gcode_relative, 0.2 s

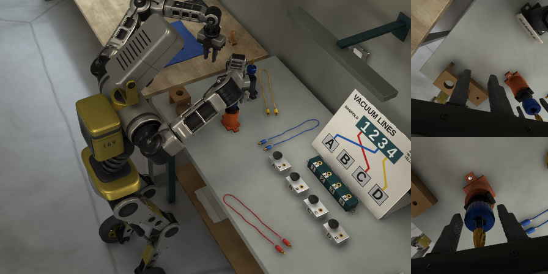R 502 -10 142, 0 0 -100, 94 -35 0, 56. L 503 191 227, 0 0 -100, 50 -87 0, 28. Base. Camera -363 -1154 1530, 36 55 -75, 86 -50 4

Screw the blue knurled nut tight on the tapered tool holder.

T1 G91 G1 X0.0 Y0.0 Z26.0
